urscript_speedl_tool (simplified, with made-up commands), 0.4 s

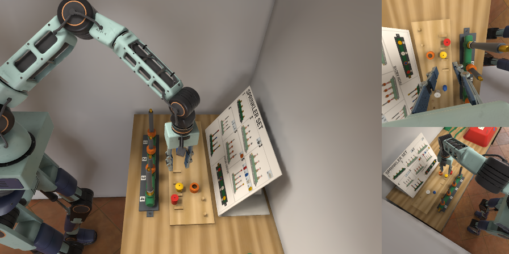R 17 765 554, -1 100 0, -96 -1 -26, 46. Base. Camera 912, 6 72 69, 100 -8 0

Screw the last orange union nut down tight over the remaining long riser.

speedl(in_tool([0.054, -0.081, 0.097, 0.00, 0.00, -1.99]), a=5)
rq_move(170)
set_base([0.000, 0.000, 0.000])
